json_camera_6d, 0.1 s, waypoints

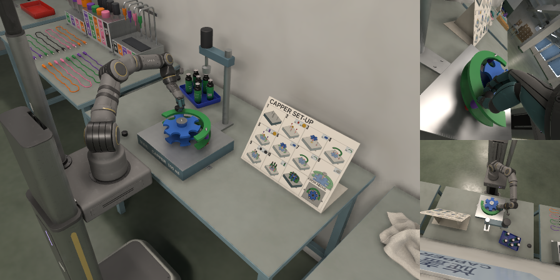R -142 -150 1654, -1 77 63, 48 56 -68, 15, tips 20 27 103, 20 52 104, 5 58 105. Base. Camera 1082, 1 -77 -63
{"arm": {"position": [-0.142, -0.150, 1.654], "rotation": [0.878, -0.300, 0.374, 0.479, 0.558, -0.678], "gripper": 0.015, "thumb": [0.020, 0.027, 0.103], "index": [0.020, 0.052, 0.104], "middle": [0.005, 0.058, 0.105]}, "base": [0.000, 0.000, 0.000]}

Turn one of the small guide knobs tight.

{"arm": {"position": [-0.146, -0.148, 1.652], "rotation": [0.879, -0.292, 0.376, 0.476, 0.562, -0.677], "gripper": 0.001, "thumb": [0.019, 0.032, 0.102], "index": [0.019, 0.050, 0.104], "middle": [0.005, 0.054, 0.104]}, "base": [0.000, 0.000, 0.000]}
